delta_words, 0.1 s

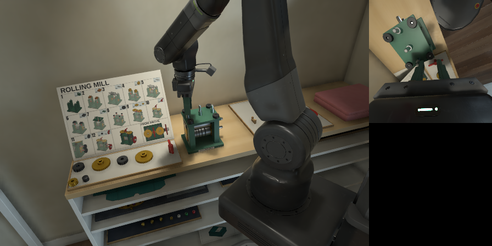R -24 432 741, 0 100 0, -13 0 -99, 31. Camera 629, -5 55 83, 100 9 0

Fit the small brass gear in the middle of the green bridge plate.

R left 30 up 12 near 11 ccw 5
